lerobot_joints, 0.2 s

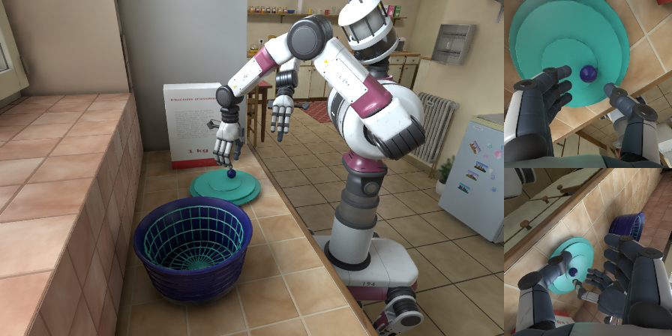R joints 151 42 42 142 132 12 159, 358 -22 200, 11 73 -67, 10 66 74, 47, tips 0 -33 145, 23 31 147, 0 31 147, -23 31 147. L joints 142 -13 24 88 -9 -49 91, 533 16 108, 0 0 -100, -52 -85 0, 47, tips 0 33 145, 23 -32 147, 0 -32 147, -23 -32 147. Torso joints 217. Camera 441 964 567, 1 -89 -46, -100 -3 2
{"right_j1.pos": 150.5, "right_j2.pos": 42.2, "right_j3.pos": 41.7, "right_j4.pos": 142.3, "right_j5.pos": 131.6, "right_j6.pos": 11.8, "right_j7.pos": 158.7, "right_grip.pos": 37, "right_thumb_x.pos": 0.0, "right_thumb_y.pos": -33.3, "right_thumb_z.pos": 144.9, "right_index_x.pos": 23.0, "right_index_y.pos": 31.5, "right_index_z.pos": 146.6, "right_middle_x.pos": 0.0, "right_middle_y.pos": 31.2, "right_middle_z.pos": 146.6, "right_ring_x.pos": -23.0, "right_ring_y.pos": 31.1, "right_ring_z.pos": 146.5, "left_j1.pos": 142.3, "left_j2.pos": -13.2, "left_j3.pos": 24.1, "left_j4.pos": 88.1, "left_j5.pos": -9.2, "left_j6.pos": -49.0, "left_j7.pos": 91.1, "left_grip.pos": 37, "left_thumb_x.pos": 0.0, "left_thumb_y.pos": 33.0, "left_thumb_z.pos": 145.0, "left_index_x.pos": 23.0, "left_index_y.pos": -31.6, "left_index_z.pos": 147.0, "left_middle_x.pos": 0.0, "left_middle_y.pos": -31.6, "left_middle_z.pos": 147.1, "left_ring_x.pos": -23.0, "left_ring_y.pos": -31.6, "left_ring_z.pos": 147.0, "t1.pos": 217.2}

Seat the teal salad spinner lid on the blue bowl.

{"right_j1.pos": 150.5, "right_j2.pos": 42.3, "right_j3.pos": 41.8, "right_j4.pos": 142.3, "right_j5.pos": 131.6, "right_j6.pos": 11.8, "right_j7.pos": 158.7, "right_grip.pos": 37, "right_thumb_x.pos": 0.0, "right_thumb_y.pos": -32.7, "right_thumb_z.pos": 144.9, "right_index_x.pos": 23.0, "right_index_y.pos": 31.3, "right_index_z.pos": 146.5, "right_middle_x.pos": 0.0, "right_middle_y.pos": 31.1, "right_middle_z.pos": 146.3, "right_ring_x.pos": -23.0, "right_ring_y.pos": 31.8, "right_ring_z.pos": 146.2, "left_j1.pos": 140.9, "left_j2.pos": -13.4, "left_j3.pos": 23.5, "left_j4.pos": 89.9, "left_j5.pos": -9.7, "left_j6.pos": -45.9, "left_j7.pos": 90.4, "left_grip.pos": 38, "left_thumb_x.pos": 0.0, "left_thumb_y.pos": 33.6, "left_thumb_z.pos": 145.2, "left_index_x.pos": 23.0, "left_index_y.pos": -31.9, "left_index_z.pos": 147.0, "left_middle_x.pos": 0.0, "left_middle_y.pos": -31.9, "left_middle_z.pos": 147.1, "left_ring_x.pos": -23.0, "left_ring_y.pos": -31.9, "left_ring_z.pos": 147.0, "t1.pos": 217.1}
